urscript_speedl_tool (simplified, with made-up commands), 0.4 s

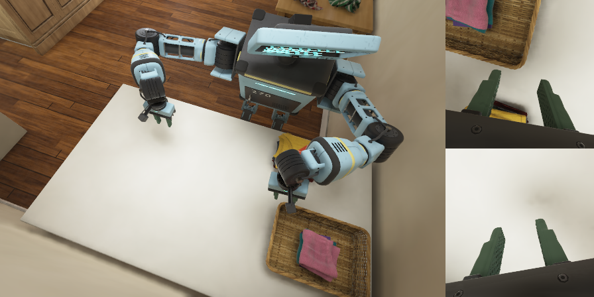R -214 783 532, 0 100 0, -95 0 31, 40. L 249 713 190, 20 97 -14, -92 23 32, 47. Base. Camera 969, 4 88 46, 100 -5 0

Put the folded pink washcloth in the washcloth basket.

right: speedl(in_tool([0.000, 0.000, 0.000, 0.00, 0.00, 0.00]), a=5)
right: rq_move(162)
left: speedl(in_tool([-0.093, 0.004, -0.012, -0.14, 0.02, -0.01]), a=5)
left: rq_move(128)
set_base([0.000, 0.000, 0.000])
